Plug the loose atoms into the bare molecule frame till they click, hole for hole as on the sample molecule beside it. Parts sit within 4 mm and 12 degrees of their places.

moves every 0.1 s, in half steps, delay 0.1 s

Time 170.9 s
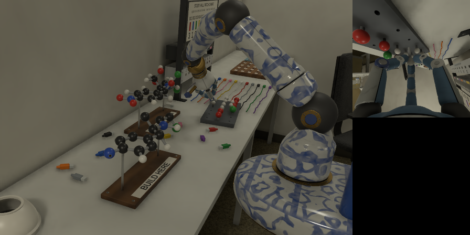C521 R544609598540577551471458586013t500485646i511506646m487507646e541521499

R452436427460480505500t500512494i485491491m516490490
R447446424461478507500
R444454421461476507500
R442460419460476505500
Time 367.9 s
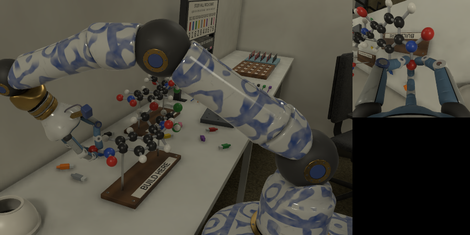C521 R458598439560574530444565449016t500488643i509511643m480510646e495528397

R502498501500500500500t500499500i500500501m501500500
R500500502t500499500i501500500m501500500
Rt500498500i502500500m500500499
Rt500498499i502500499m500500499
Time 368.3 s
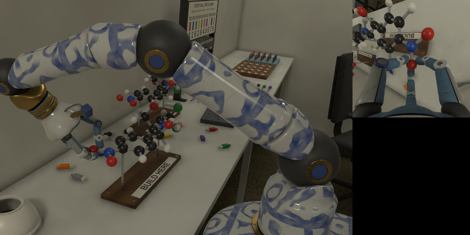C521 R458598439560575530444565449021t500486644i511513644m478512647e495529397

Rt500497500i503501500m499501500
Rm499501500
hold
Rt500499500
Rt500496501i504499501m501500500
Rt500494502i505499502m502500500
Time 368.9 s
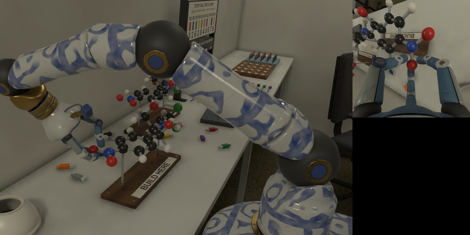C521 R458598439560574530444566449026t500483644i514514644m477513647e495529398

Rt500494502i506499502
R500498500
R495492497
R488484495
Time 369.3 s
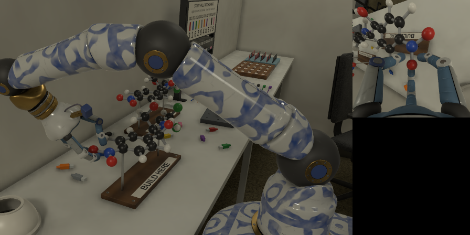C521 R458598439560574530444566449032t500477646i519513646m478513647e495529398

R489478497502502501500
R493472506505506503500
R507464527508508506500i501500500
R522456548511512510500
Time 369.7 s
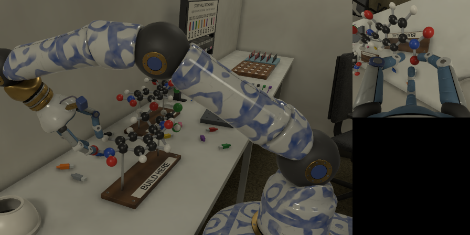C521 R456592439560575530441566453032t500476646i520513646m479513647e494530398

R535452568513516511500
R540454581515516513500
R546458588515516513500e528466516
R551464591517518512500e527470518
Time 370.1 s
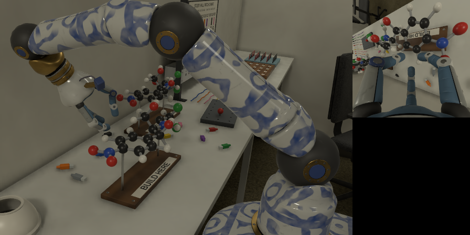C521 R464583455556577531431564467033t500476646i521513646m479513647e500522402

R551472591517518512500e528472522
R553478592518518514500
R555486592518518514500
R557492591518516514500
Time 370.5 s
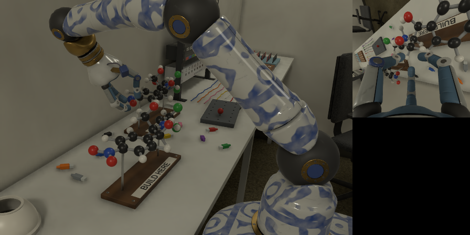C521 R476577475553578533421559486033t500476646i521513646m479513647e507515407

R557498591518516514500t500499500
R559502591520518514500
R559506591520518514500
R558512589518518516500
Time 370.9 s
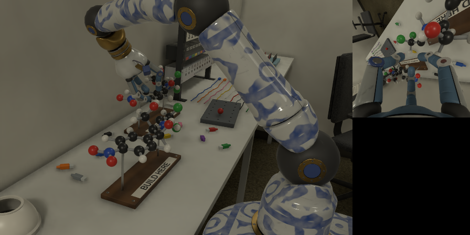C521 R488577496549579536414551505033t500476646i521513646m479513647e511512413

R558516589518516516500
R560520586520516516500
R559524584521518518500
R559528584519516518500e502512533
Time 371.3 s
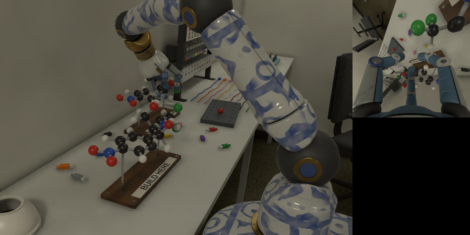C521 R502581515545579541411538524033t500475646i521513646m479513647e514512421

R559530584521516518500
R561532582521516518500
R561534582521516518500
R561538582519516518500
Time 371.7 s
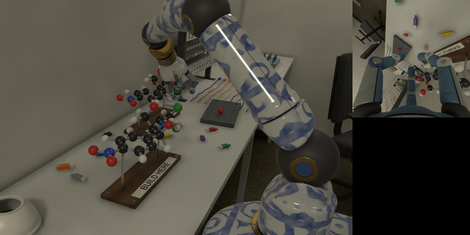C521 R515588534541578547411522540033t500475646i521513646m479513647e514516429

R560540580519516518500
R560542578521516520500
R560544578521514520500
R560544578521514520500
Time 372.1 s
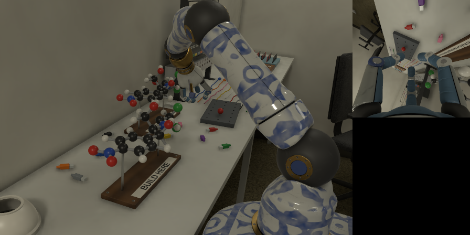C521 R529597551537576553416503554033t500475646i521513646m479513647e516522440

R559546576522514522500
R557548575522514522500
R555548573519512520500
R551546568519512518500
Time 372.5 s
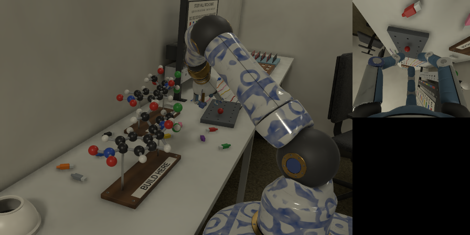C521 R542606569532573561424482562033t500475646i521513646m479513647e521530453

R545542557516510517500
R534538547514506515500
R523532538511504512500
R515524527506504509500
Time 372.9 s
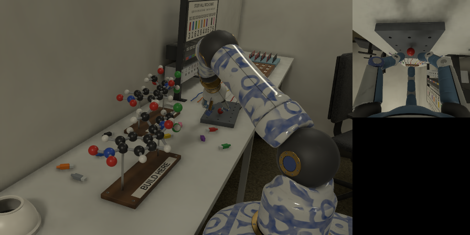C521 R552615581529569567431466564033t500475646i521513646m479513647e527539464

R508512515
R501504504
hold
hold
hold
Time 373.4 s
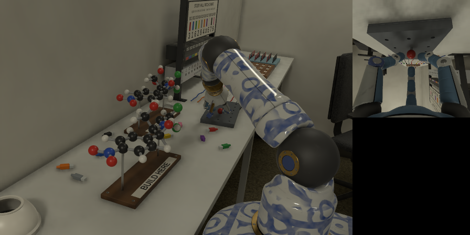C521 R553617584528569567433464565033t500475646i521513646m479513647e530543467

hold
R501506506
R505512511
R508516515
R508518517
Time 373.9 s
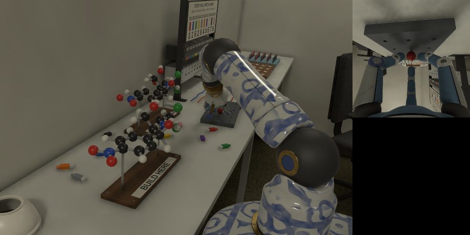C521 R554619585528569567433464565033t500475646i521513646m479513647e530544468

R508516515
R505512511
R501506506
R501502504
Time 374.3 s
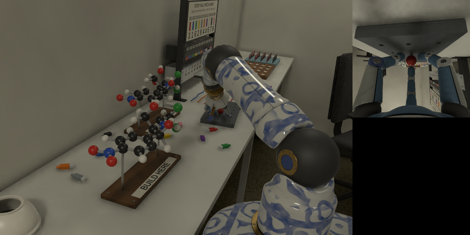C521 R555622588528569567433464565033t500475646i521513646m479513647e532549470

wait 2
Rt500502500i499499500m502498500
Rt500504500i497497500m504497500
Rm504497500
Rt500504501i497498501m505498500
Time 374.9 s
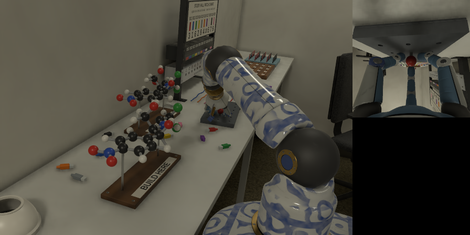C521 R555622589528569567433464565030t500477646i520512646m480511647e533549471

Rt500504501i496498501m505498500
Rt500504500i496498500m505498500
Rt500506500i495497500m502498500
Rt500503499i496498498m504497498
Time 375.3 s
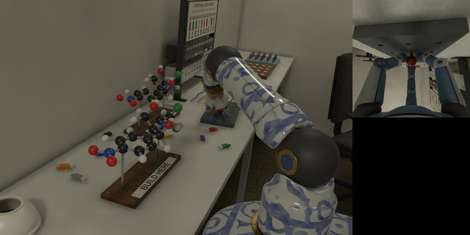C521 R555622589528568567433464565021t500481647i516510647m485509647e533549471

Rt500508496i490494494m510494494
Rt500512493i484490490m516490490
Rt500510495i488493493m512493493
hold
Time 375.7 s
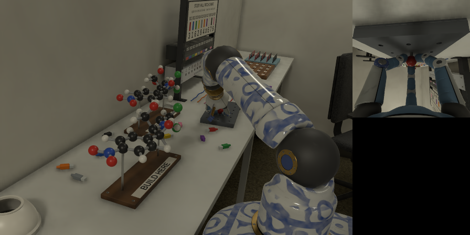C521 R555622589528569567433464565018t500483647i515509646m486508646e533549471

Rt500509496
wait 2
R500490500
R500478500
R500466498499498496500
